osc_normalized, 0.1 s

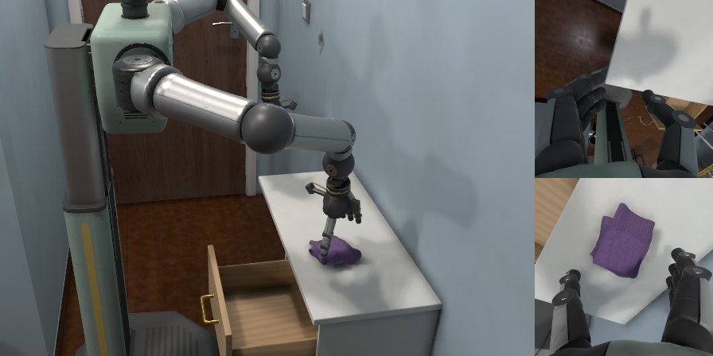R 555 -249 909, 11 15 -98, 63 75 19, 126, tips 0 -76 145, 23 74 147, 0 74 146, -23 74 147. L 443 216 941, 7 -19 -98, 33 -92 21, 52, tips 0 36 145, 23 -34 146, 0 -34 147, -23 -34 147. Base. Camera 193 -1502 1805, 12 86 -50, 99 -12 3

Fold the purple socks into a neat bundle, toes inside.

[-0.002, 0.016, -0.006, -0.027, 0.027, -0.102, -1.00, 0.000, 0.000, 0.000, 0.000, 0.000, 0.000, 0.000, 0.000, 0.000, 0.000, 0.000, 0.000, -0.001, -0.002, -0.003, 0.000, 0.000, 0.000, 0.16, 0.000, 0.000, 0.000, 0.000, 0.000, 0.000, 0.000, 0.000, 0.000, 0.000, 0.000, 0.000, 0.000, 0.000, 0.000]
